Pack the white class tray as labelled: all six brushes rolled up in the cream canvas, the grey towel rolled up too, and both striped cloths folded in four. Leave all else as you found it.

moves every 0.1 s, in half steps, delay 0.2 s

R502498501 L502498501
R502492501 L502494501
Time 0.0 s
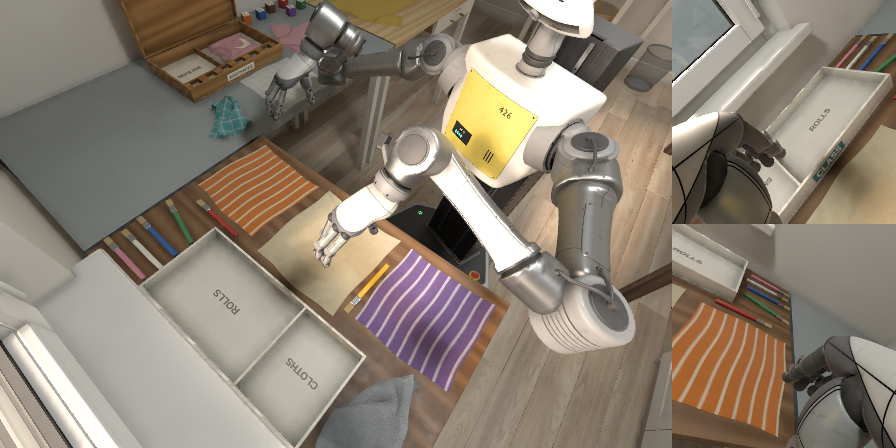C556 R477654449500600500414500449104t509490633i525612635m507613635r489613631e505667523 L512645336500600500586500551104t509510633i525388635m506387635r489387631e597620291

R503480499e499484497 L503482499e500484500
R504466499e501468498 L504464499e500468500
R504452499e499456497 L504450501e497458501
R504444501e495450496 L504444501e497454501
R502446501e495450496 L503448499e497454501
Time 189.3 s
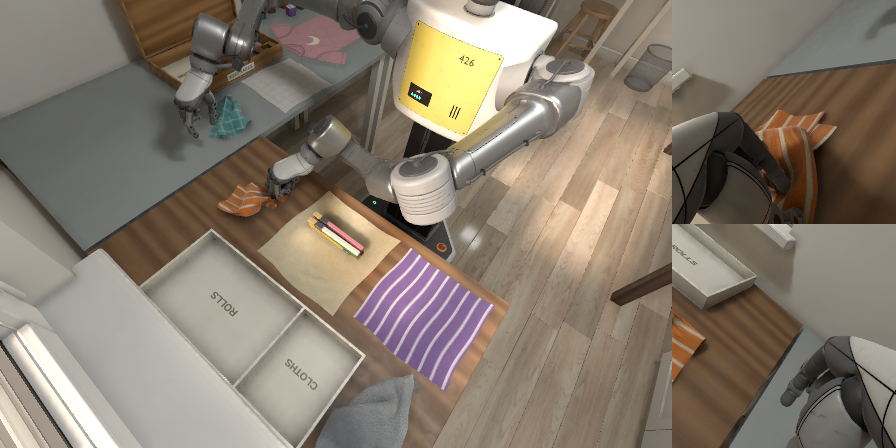C556 R417664432499600498446498416028t514520634i516582635m507547580r489544571e456614539 L469691402485599492589517542008t516465633i517429635m507453578r489456569e545615345

R544528436487482506500t501504500i500495500
R540528441490482505500t500505499i500494499m500500499r500500499
R536528447490484505500t500499500i499500500m499500500
R532526452491486503500t500501500i500499500m500500501r499500500
R528528459493486502500t500502500i500498500m500500501r500500501 Lr500501501
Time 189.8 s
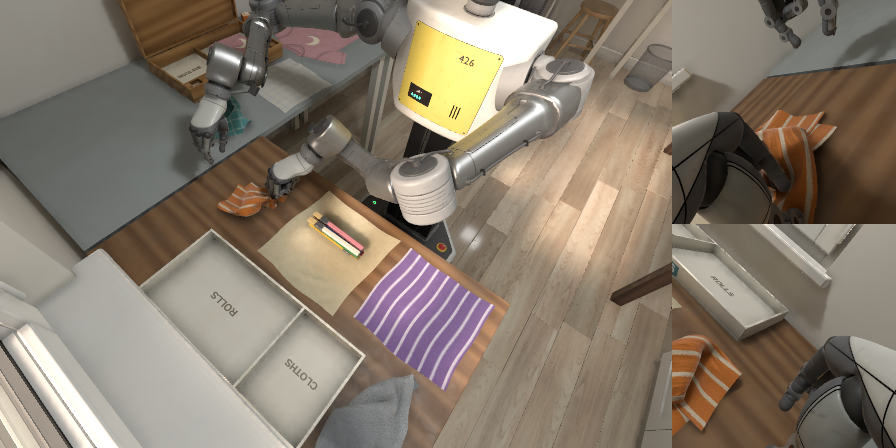C556 R427672414495599488462487409021t514525634i516577635m507547579r489544571e454632531 L469691402485599493589517542008t516465633i517429635m506453578r489456570e545614345

R523528468496488501500t500499500i500501500
R521528473496492501500t500502500i500498500 Lm500500501
R519528479497494501500t500505499i500494499m500500499r500500499
R518530483500494500500t500499500i500501500m499500500r500500499
R515530486500494500500t500500501i500500501m500500501r499500500
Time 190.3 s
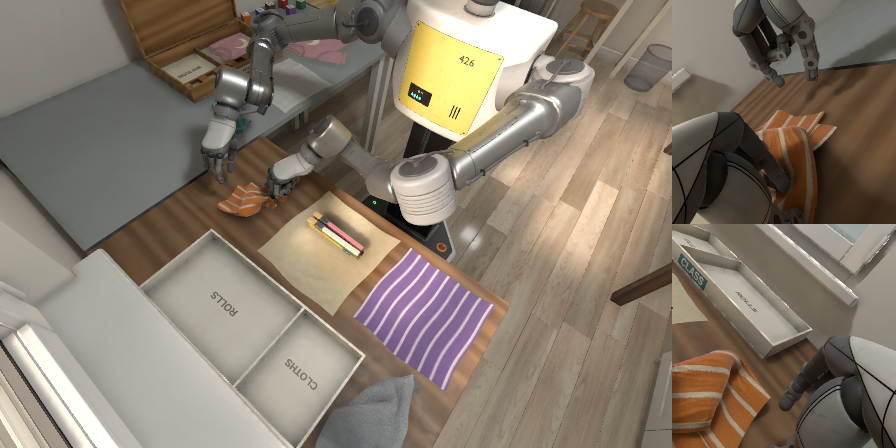C556 R433680405495598483471483406018t515526634i517575635m507547580r489544571e455642525 L469691402485599493589517542008t516465633i517428635m506454579r489457571e545614345

R512528489500494500500t500506499i500495499m500500499r500500499
R511526491t500499500i499500500m500500499r501500500
R508522494500498500500t500499500i499500500m500500501r500500501
R504518499i500502501m500500501r500500501
R502516501
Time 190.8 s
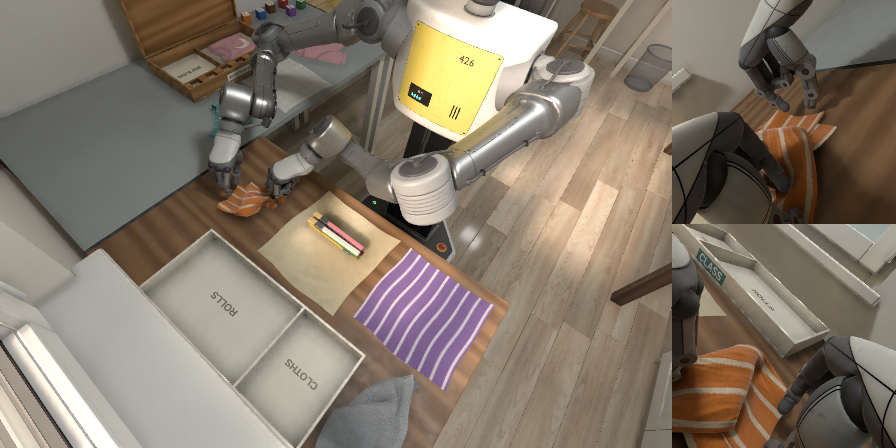C556 R436688402496599484475483405017t515527634i516574635m507547580r490544571e456648522 L469691402485599493589517542008t516465633i517428635m506454579r489457571e545614345

R502512501
R502508501
hold
hold
hold
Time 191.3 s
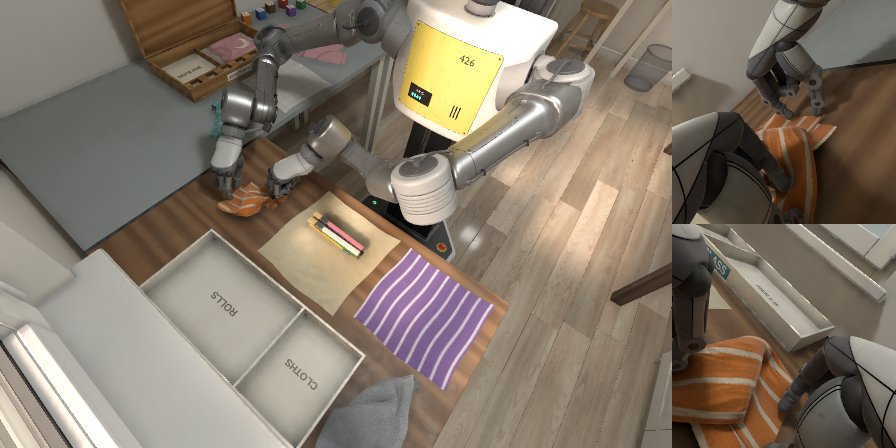C556 R436691402496599484475483405017t515527634i517575636m507547580r489544571e457649522 L469691402485599492589517542008t516465633i517428635m506454579r489457571e545615345

R498502508497502501500 L503500499499500502500
R493502517 L504500495
R491502522497502501500 L502500492499500502500
R491502522497502501500t499497501 L502502492499500502500
R491502522497502501500 L504502493499500502500
R491502522498504499500t499495502 L504502493499500502500
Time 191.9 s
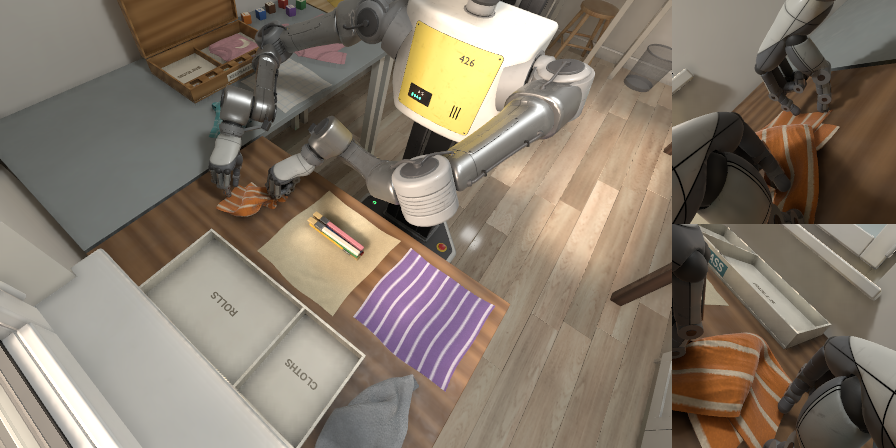C556 R434691405495598482474482405015t515530633i517575636m507547580r489544571e458648526 L469691401483598492589518542009t516466633i517428635m506454579r489457571e546615344

R491502522498504499500t499494501 L504502493499498504500
R491502522t499493501 L504502493
R490502524497502501500t499492501 L502502492
R490502524497502501500 L502502492497500501500
R491502522497504501500t499493501 L505502491
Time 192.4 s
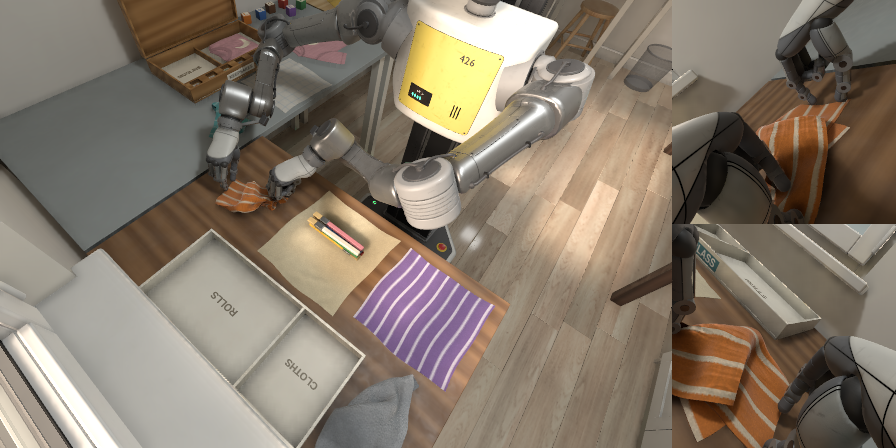C556 R431691411494598481472480406016t515529634i517575636m507547580r489544571e460645531 L470691399481598492588520542009t516466633i517428635m506454579r489457571e547615343

R491502522t499493501 L505502491499500502500
R491504522499502502500t499493501 L502500492499500504500
R491504522499502502500t499493501 L502500492
R490504524497504501500 L502502492
R490504524t499492501 L502502492499500502500
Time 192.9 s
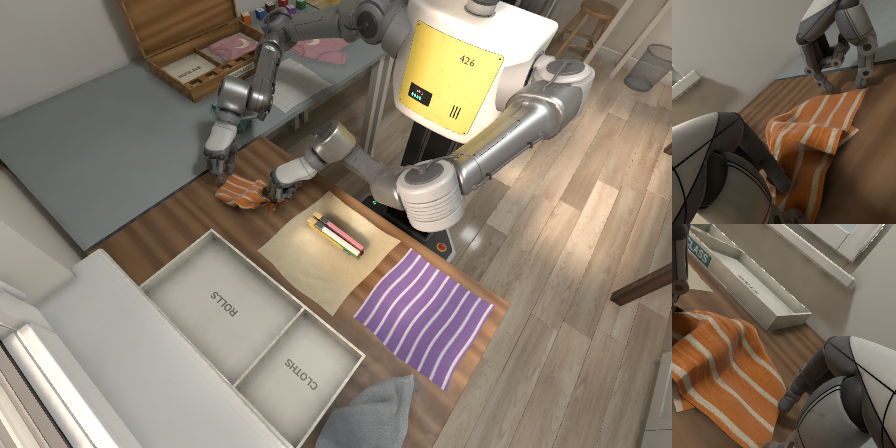C556 R428690416493597479470478407017t515528634i517575636m507547580r489544571e462642536 L470691398480597491588522541009t516466633i517428635m506454579r489457571e548616342

R490504524497502501500 L504502493
R491504520 L502500492499498502500
R496504513500502500500 L502500494
L501502496499500502500
hold
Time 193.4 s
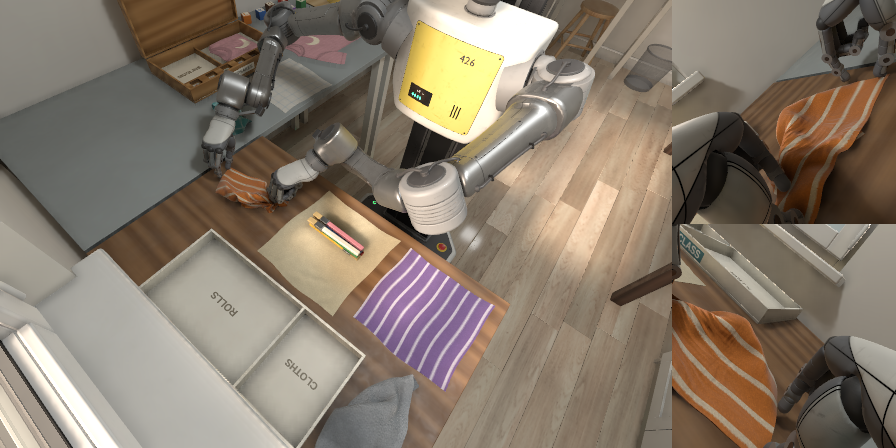C556 R425690422492597477468476408018t515527634i517575636m507547580r489544571e464640540 L471691396479597490588523542009t516466633i517428635m506454579r489457571e548616341

R501504503
R501504503500498500500
R504506501500484500500 L500502500498510499500e501490496
R506506502500472500500 L497502501498520499500
R506506502500468500500 L497502501500524500500
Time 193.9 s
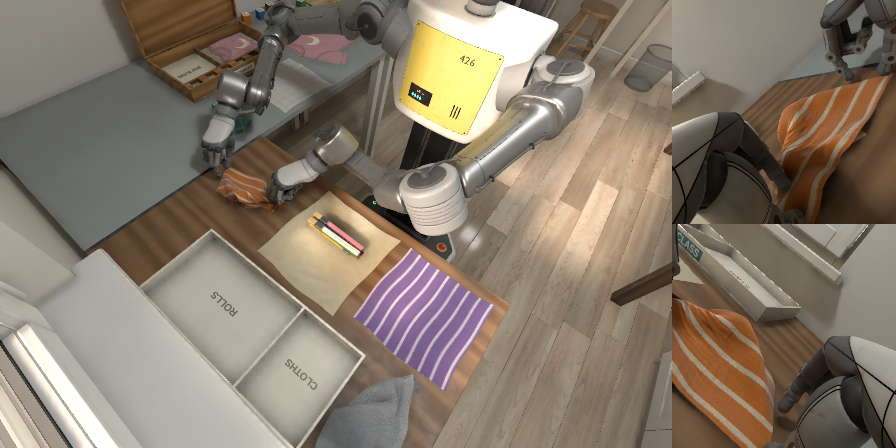C556 R425690422493597477470476408018t515527634i517575636m507547580r489544571e462637540 L471691396478597490588524540009t516466633i517428635m506454579r489457571e549615341

R506506500500468500500 L497502501500524500500
R506506502503470499500 L497502503501522498500e507490490
R503506503503472499500 L495502503503520499500
R503506503503474499500 L495502503503518499500
R504504501503476499500 L497502501501516498500
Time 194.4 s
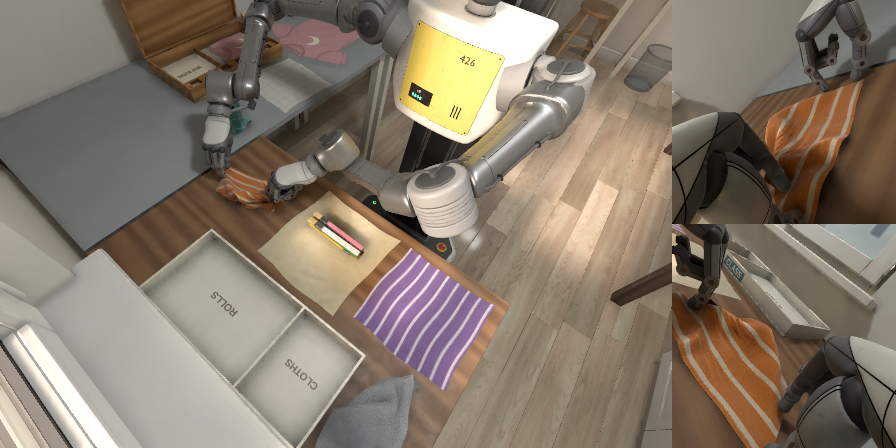C556 R427690422499597477497477403018t515527634i517575636m507547580r489544571e453615534 L470691397478597495595523521009t516466633i517428635m506454579r489457571e551612337

R506504500504480499500 L497502501501514496500e501488498
R506504500504482501500 L497502501501512496500
R506504500504484501500 L497502501501510496500
R506504500504488499500t499493500 L499502502501508496500
R504504499506492500500 L497504501499506496500
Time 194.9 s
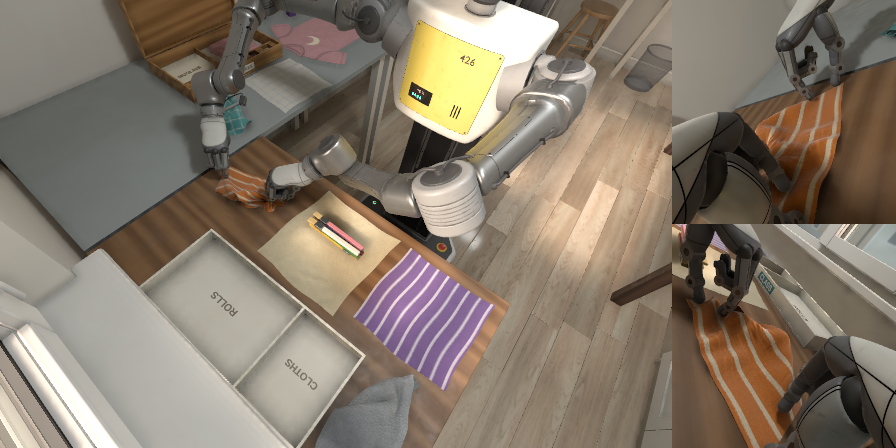C556 R427690422503598481516480403018t515526634i517575636m507547580r489544571e450615531 L469691398481598498598519508010t516467633i517428635m506454579r489457571e552608336

R504504499506496500500 L497504501500504494500
R504504499508498501500t499495501 L497504501501502492500
R504506499512498502500t500501500i500495499 L498506499502500488500
R503506497515500505500t501507499i501491498m500500498r500500498 L498506499501500484500
R503508497517500506500t501511498i501488497m500500496r500500497 L497506501501500484500
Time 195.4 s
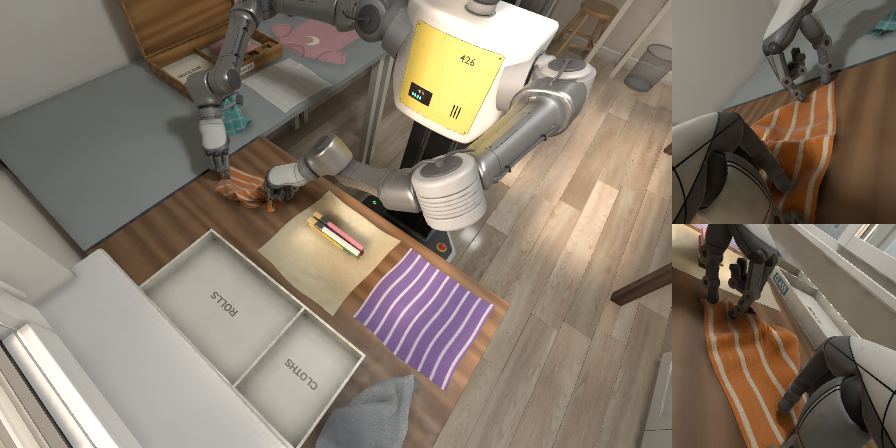C556 R428691421503599487521487403021t514524634i517575636m507547580r489544571e449616528 L468691398487599500599513504010t516467633i517428635m506454579r489457571e550604338

R503506499512500502500t501509498i501493498r500500497 L497506501499498489500
Rt500497501i499508501m500500502r500500502
Rt499493502m500500502 L504506501501500498500i500499501
Rt498491503m500500502
Rt498492502i499503501m500500501
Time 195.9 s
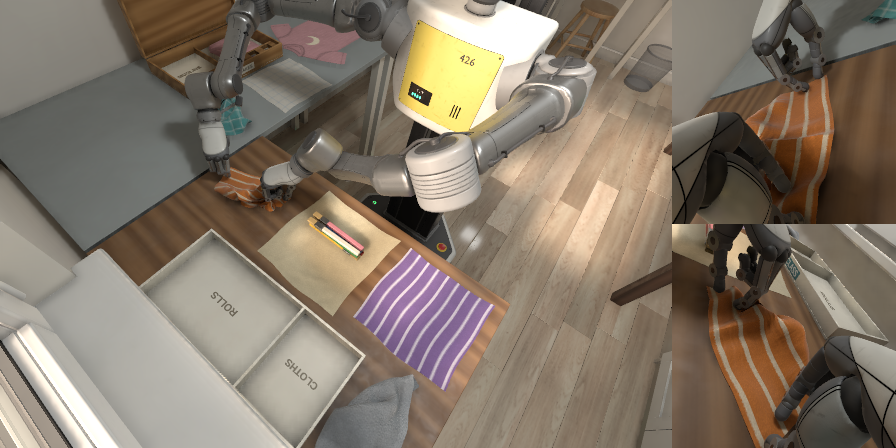C556 R428692421501600497521497402009t516532633i517569634m507547578r489543570e447616525 L468691398497600500600504504010t516468634i517430634m507454579r489457571e547599341

Rt499492502
Rt500497501i500501500
Rt500501500i500497500 L504506499
R503504505t501507499i501494499r500500499 L506506500t500501501i500499501m500499501r500500501e497496503
R502504507t501514496i501487497m500500497r500500497 L508508501t500500501i500502501
R502504507498500499500t502521494i502482494 L508508501t500494499i500506499r500499500
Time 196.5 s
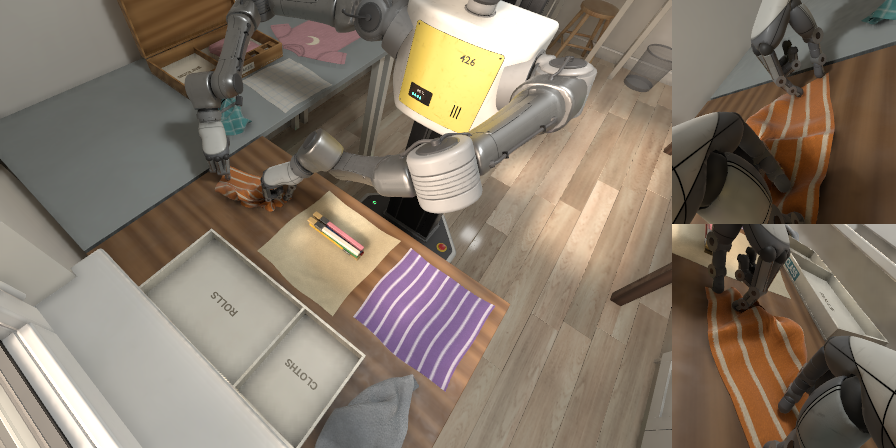C556 R428692421500600498521498402015t515529634i517574635m507547580r489544571e447616526 L468691398496600500600504504011t516468634i517428635m507454579r489457571e548598340

R502502507t501518494i502484495m500500496r500500497 L511508499t501485496i502515496m500500497r500500497
R500498506t498489503i498510503m500500499r500500499 L511508499500500500500t502478493i504523492
R501496504t498489504i498510504m500500504r500500503 L511506499t501483494m500500497r500500497
R503498505t499493504i499505504 L509502499t500488496m500500497r500500497
R502500507498500499500i500499501 L509502499t500489496i501511496m500500497r500500497
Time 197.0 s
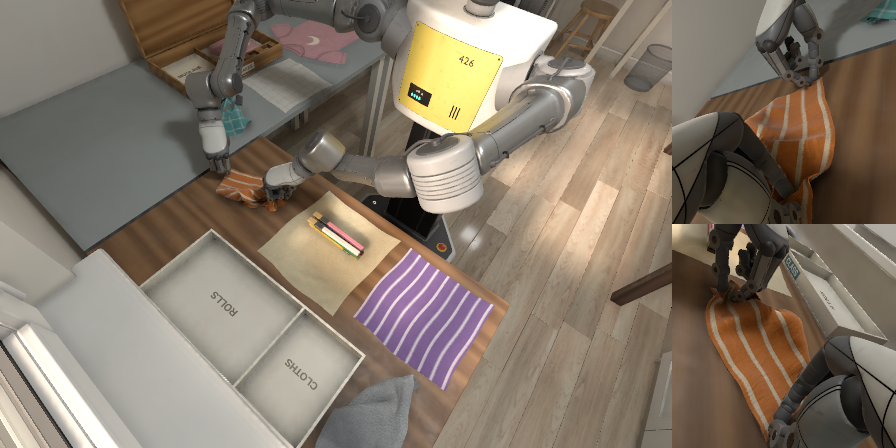C556 R427692423501600497521497402000t517541632i517563633m507547576r489544568e448615527 L470692398496600500600504504000t518457631i518440632m507453577r489457569e548599339

R501502509t500500501i501496500 L509502499t500489496m500500497r500499497
R499502508t500502501i501494500 L509502499t500488496i501512496m500500497r500499497
R500502506t500501501 L509502499t500487495m500500497r500499497
R503502505t500501501i500494500 L506502500t500487495i502513495m500500497r500499497
Rt500502500i500493499 Lt501486495m500500497
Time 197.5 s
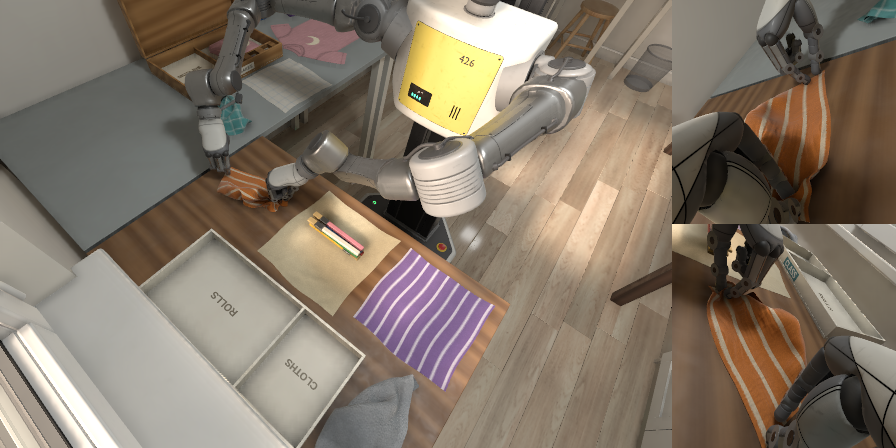C556 R427692424501600496521496402000t517543634i517563636m507547580r489544571e448614528 L471692398496600500600504504000t518456632i518440633m507453572r489456564e549599339

Rt500502501i501492499 L504502501500500500500t501486495m500499497r500499498
Rt500503500i501492498 Lt501486495r500499499
Rt500503500i501493498 Lt501486495i503514495r500499499
Rt501505500i501496499 Lt501486495
Rt501509497i502490497m500500499r500500499 Lt501486494
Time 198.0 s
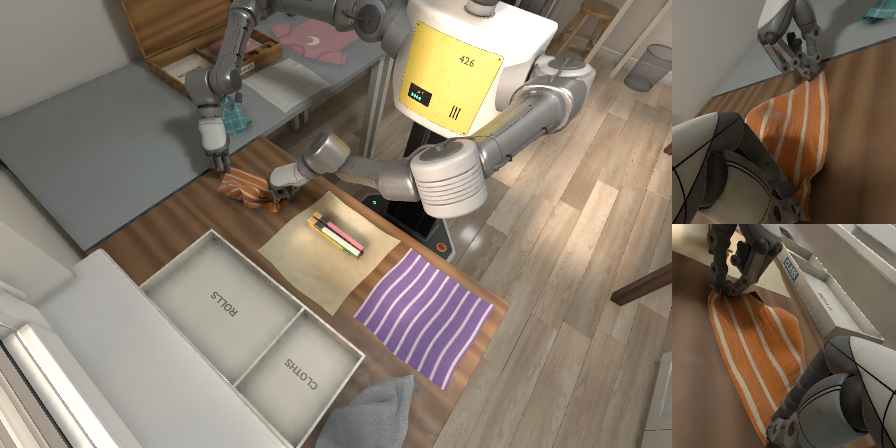C556 R427692425501600496521496402000t518545635i518557636m507547580r489544571e449614528 L472692398496600500600504504000t518456632i518440633m507452568r489454560e549599338

Rt502517493i504480492m500500497r500500497 Lt501485494i502515494
Rt503523490i505474489m500500497r500500497 Lt501485494
R502502501492500498500t502519492i504479491 Lt501485494
R503500503480502496500t501510496i502488496m500500501r500500501 Lt501485494
R503500503474504496500t500499499i500501499m500500503r500500503 L502504501t501485494
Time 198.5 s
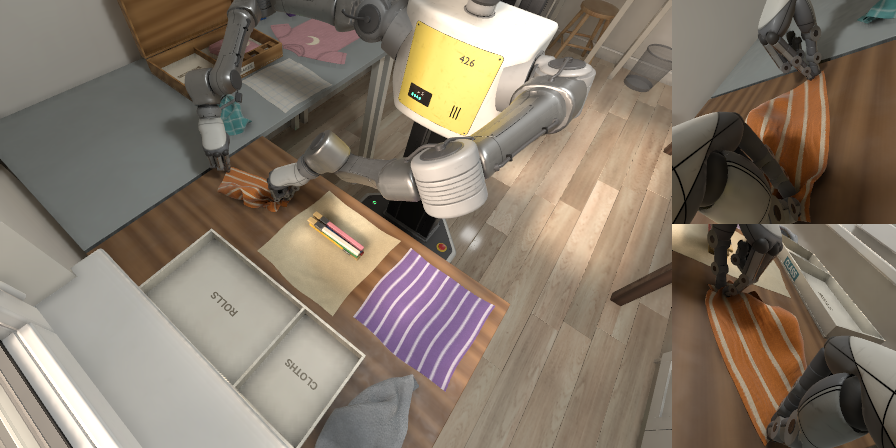C556 R427692425501600495521495402000t518546635i518556636m507547577r489544568e449614529 L472692398496600500600504504000t518456632i519440634m507452568r489454560e549599338

R501500503474506496500t500497500i500503500 Lt501485494
R502500501482506496500t499497500i499505501 Lt501485494
R503500497492504498500t500499500i500503500 Lt501485494
R502500492498504499500t500498500i499506501 Lt501485494
R502498492500506500500t500499500i500503500 Lt501485494i501515494
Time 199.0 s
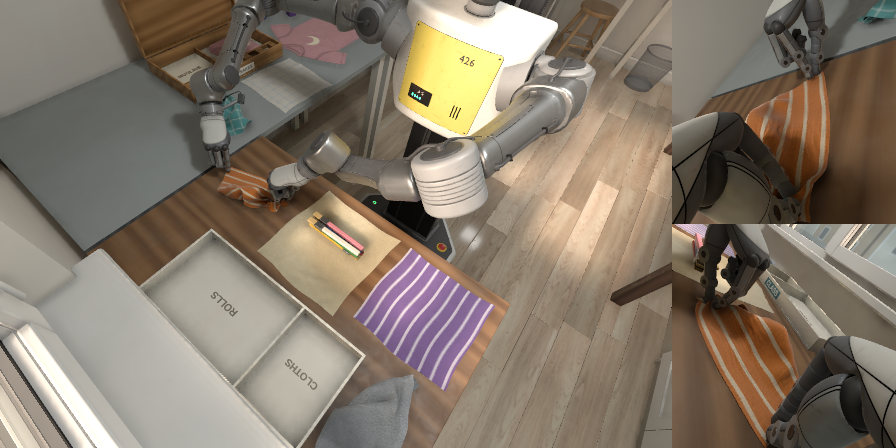C556 R427691424504597477517476404000t517542634i518557636m507547580r489544571e452615533 L472692398495600500600505504000t518456632i519441634m507452568r489454560e550599338

R502498492502506501500t499497500i499504500 Lt501485494
R502498492502504501500t500498500i499505500 Lt501485494
R504498493500504500500t499497500i499506500 Lt501484494
R504498493500504500500t500499500i500504500 Lt501484494
R504498493502504501500t500498500i499509501 Lt501484494
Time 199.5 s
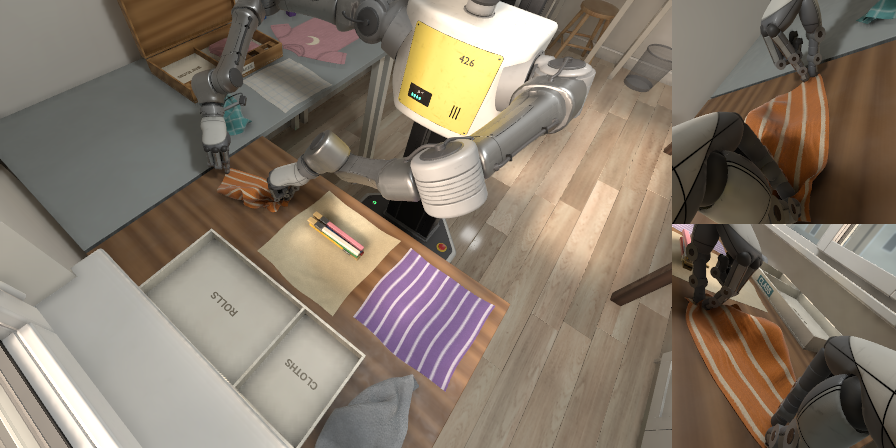C556 R427691422503597477513477404000t517540634i518556636m507547580r489544571e451614532 L472692398496600500600504504000t518456633i518441633m507452568r489454560e549599338

R502498492502504501500t500501500i499505500e494494492 Lt501484494i503515494
R502496492502506501500t500499500i499505500 Lt501484494
R502496494t500501500i499504500 Lt501484494
R502496492499504502500t500499500i499509501 Lt501484494
R504498495499506502500t500501500i499506500 Lt501484493
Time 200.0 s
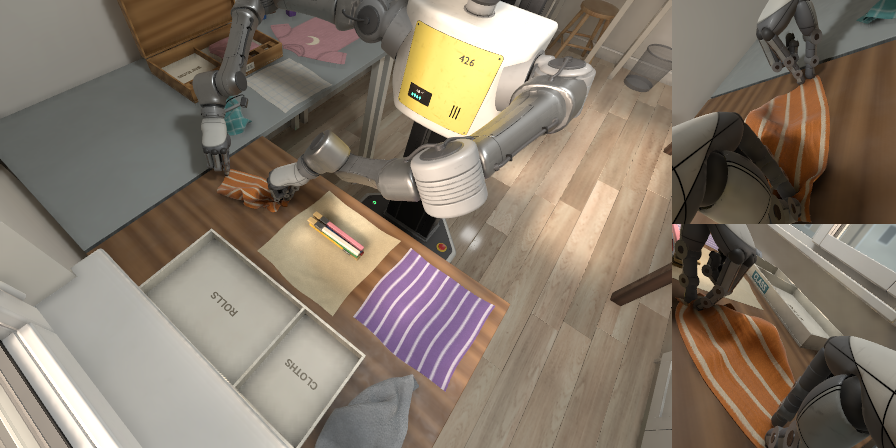C556 R427691421502598479508479403000t517539634i518557636m507547580r489544571e450612531 L472692398496600500600504504000t518456633i519441634m507452568r489454560e549599338

R504498495500506500500t500499500i499507500 Lt501484493i502516493
R502496492502504501500t500496500i499509500 Lt501484493
R502500492508502501500t499493500i499511499 Lt501484494
R504504495518502502500t499491500i499514499 Lt501484494i502516494
R502504494525500502500t498490500i499511499 Lt501484494
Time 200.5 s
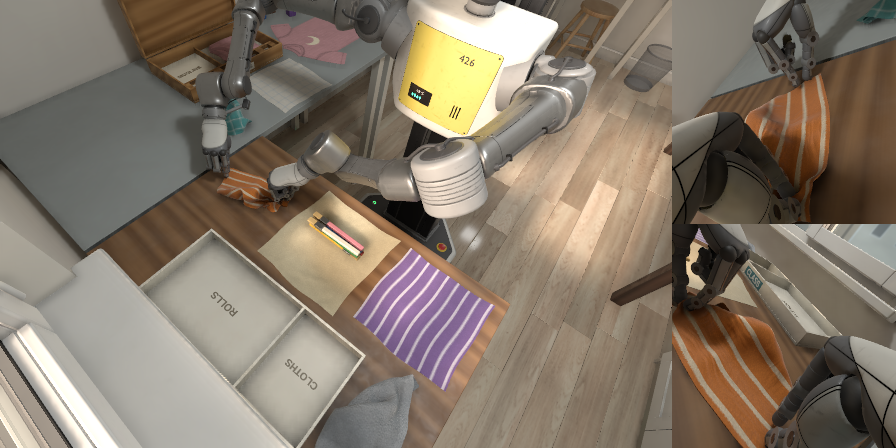C556 R427690419501598480504480402002t516537634i517564637m507547580r489544571e450613530 L472692398496600500600504504000t518456633i518441634m507452568r489454560e549599338

R502506494525500502500t498486500i500510500 Lt501484493
R501504496518500502500t497483500i500509500 Lt502483493
R503502499t497480500i500509500 Lt502482493i503516493
Rt498483499 Lt502482493
Ri500505500 Lt502482493
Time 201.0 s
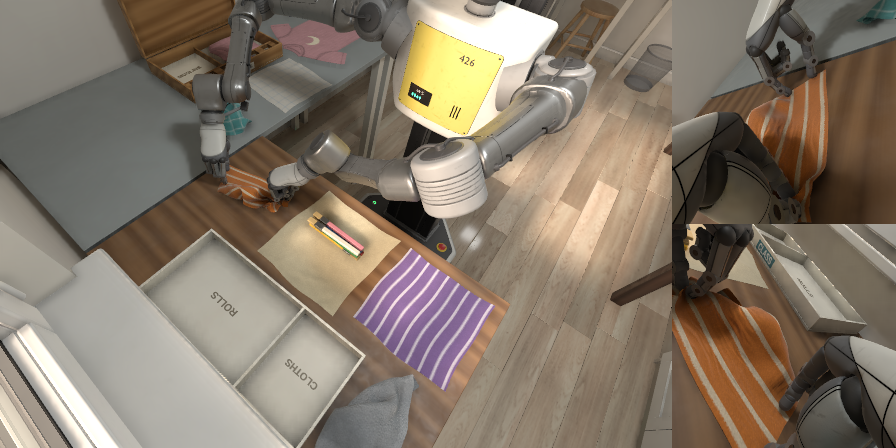C556 R427692418500600498504498400027t514520634i516581636m507547580r489544571e447615525 L472692398496600500600504504000t517457633i518442634m507452568r489454560e549599338

Rt500498500i500504500 Lt502483493
Rt501506501 Lt502483493
R502500501t501508501 Lt502483493
Lt502482493
Rt501505500 Lt502483493
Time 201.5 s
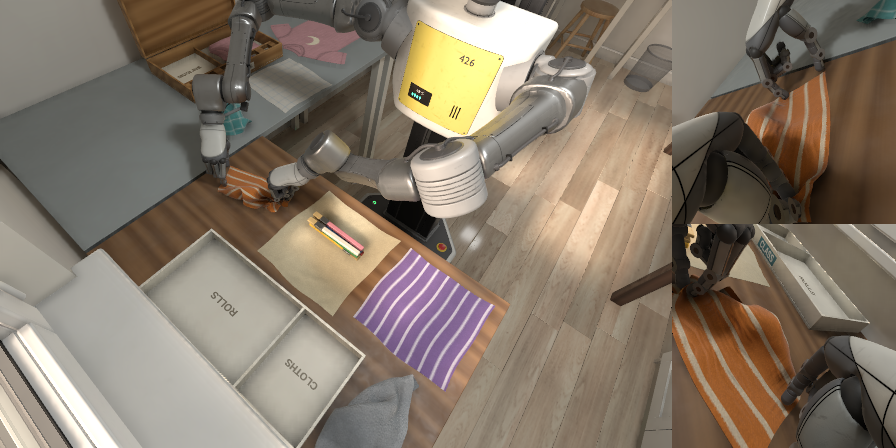C556 R427692418500600498504498400039t512511634i516586636m507547580r489544571e447615525 L472692398496600500600504504000t517456633i518441634m507452568r489454560e549599338

Lt502483493
Rt501504500i500500499 Lt502483493
Rt500499500i500498500 Lt502483493
R503500503t500502500i500497500 Lt502483493
R503502505t500503500i500495500 Lt502483493
R503500505498500499500i500495500 Lt502483493
R503500505t500503500i500495500 Lt502483493
R502502507i500496500 Lt502483493
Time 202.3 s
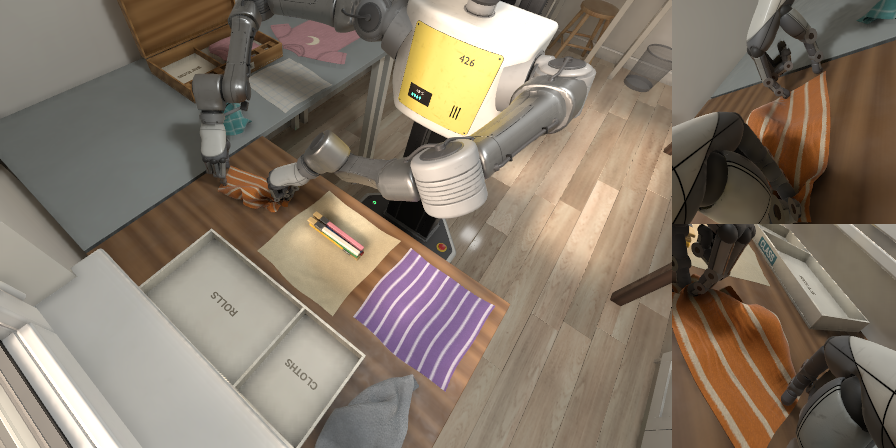C556 R427692419500600498504498400031t513517634i516583635m507547580r489544571e447615526 L472692398496600500600504504000t517456633i518441634m507452568r489454560e549599338

R502502507t500503500i500495500 Lt502483493
R502502507t500503500 Lt502483493
R502500507t501503500i500495500 Lt502483493
R503500505498500499500t501503500 Lt502483493
R503502505t500503501i500495500 Lt502483493
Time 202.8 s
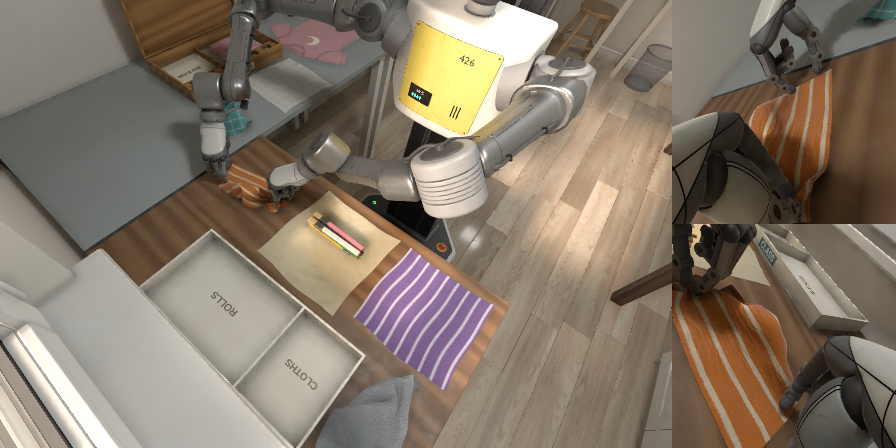C556 R427692421500600498504498400023t514522634i516577635m507547580r489544571e448613527 L472692398495600500600505504000t517456633i518441634m507452568r489454560e549599338

R502502507i500496500 Lt502483493
R502502507t501503500i500495500 Lt502483493
R503502505t501504500i500496500 Lt502483493
R503502505t500504500i500495500 Lt502483493
R502502507498500499500 Lt502483493
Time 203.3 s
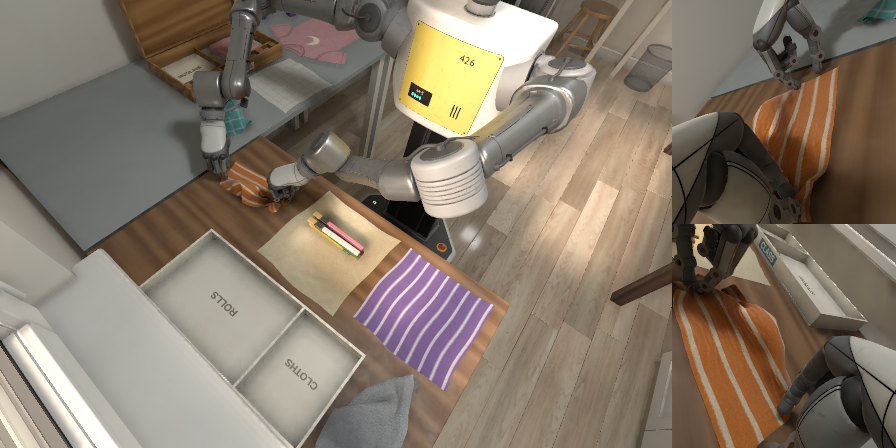C556 R427692422500600497504497400015t515528634i516571636m507547580r489544571e448612527 L472692398495600500600505504000t517456633i518441634m507452568r489454560e549599338

R504502508t501504500i501494500 Lt502483493
R502502507t500504500 Lt502483493
R502502507i500494499 Lt502483493
R502502507t500504500i500495499 Lt502483493
R502502507t501504500i501494499 Lt502483493
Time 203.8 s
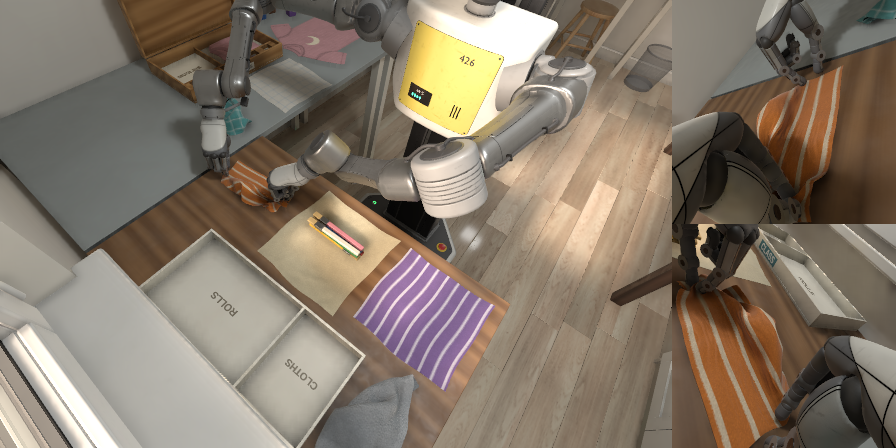C556 R427692423500600496505496400006t516533634i517565636m507547580r489544571e449611529 L472692398495600500600505504000t517456633i518441634m507452568r489454560e549599338

R502502507i501495500 Lt502483493
R503502505497500501500t500503500i500496500 Lt502483493
Rt500502501i500496500 Lt502483493
Rt500503501i500495500 Lt502483493
Rt501504500i501495499 Lt502483493
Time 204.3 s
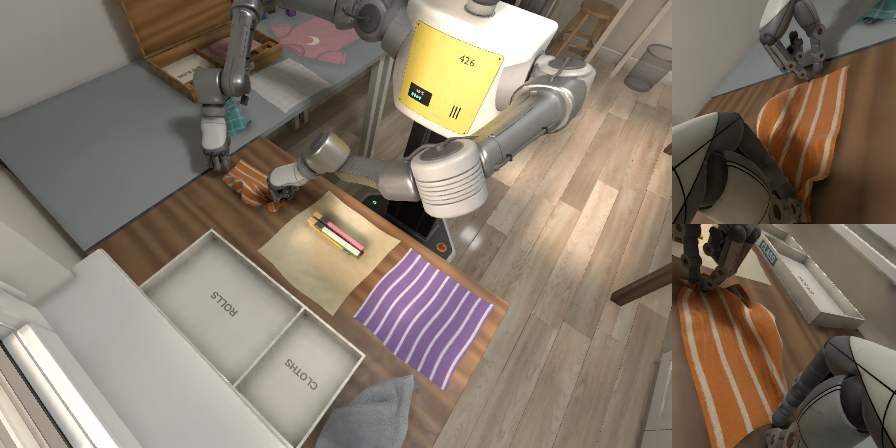C556 R426692425500600496504496400000t517539634i518558636m507547580r489544571e449610530 L472692398496600500600504504000t517456633i518441634m507452568r489454560e549599338

Rt501505500i501495499 Lt502483493
Rt501506500 Lt502483493
Rt501507499 Lt502483493
Rt501509499 Lt502483493
R503504499t501507498i500498499 Lt502483493
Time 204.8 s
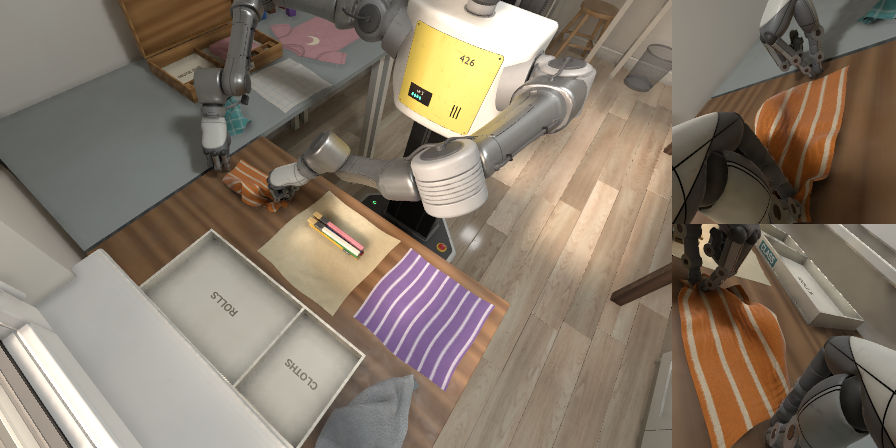C556 R426691425500600496504496400000t517541636i518555635m507547580r489544571e449610530 L472692398495600500600505504000t517456633i518441634m507452568r489454560e549599338

Rt501509497i500495498m500500499r500500499 Lt502483493
Rt501510497i501493498 Lt502483493
Rt502521492i503481493m500500496r500500497 Lt502483493
Rt502519493i503483493r500500497 Lt502483493
Rt502509496i500492497m500500496r500500497 Lt502483493
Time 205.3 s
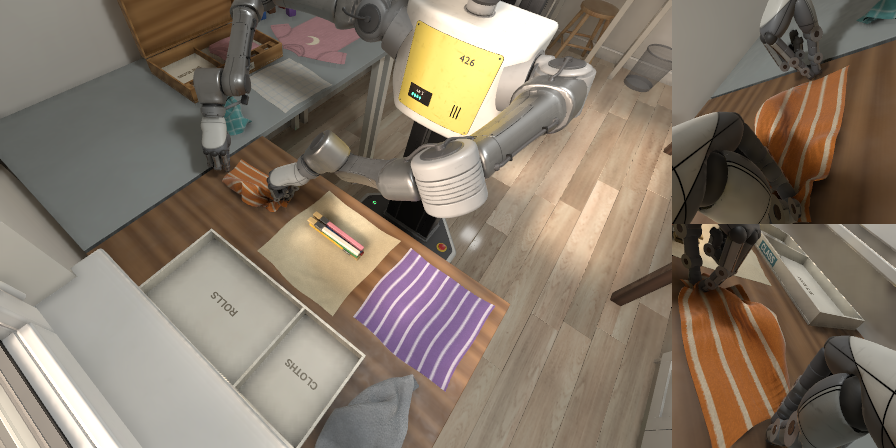C556 R426692425500600496504496400000t517544635i518556636m507547579r489544570e449610530 L472692398495600500600505504000t517456633i518441634m507452568r489454560e549599338

Rt501506497i499496498m500500497r500500497 Lt502483493
Rt501505498m500500497r500500497 Lt502483493
Rt501506498m500501498r500501498 Lt502483493
R503494499500500500500t502512495i502490496 Lt502483493
R503486499t504517493i503485494r500501499 Lt502483493
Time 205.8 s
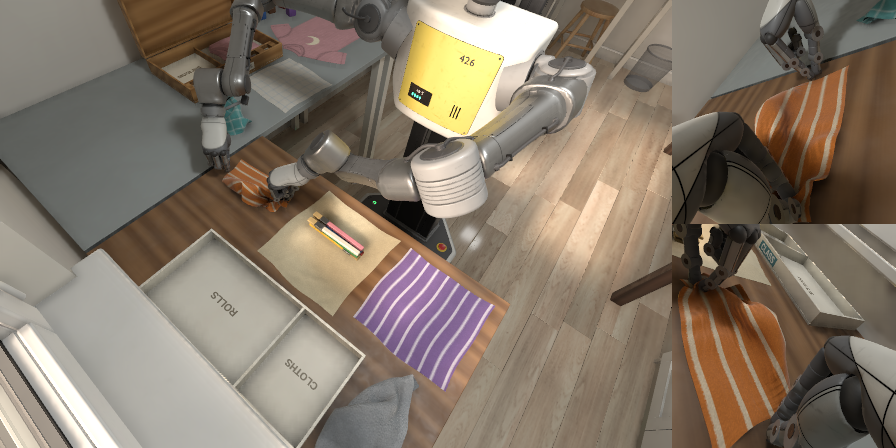C556 R426692425500600496504496400000t517544634i518556635m507547573r489544565e449610530 L472692398495600500600505504000t517456633i518441634m507452568r489454560e549599338

R503480499500500500500t503512495i502489496m500500501r500500501 Lt502483493
R504482499502500501500t501503498i499497498m500499504r500499504 Lt502483493
R504486499t499492500i496508500m500500506r500499506 Lt502483493
Rt499494500i498507501m500500506r500499505 Lt502483493
R503494499t499492500i499508501 Lt502483493
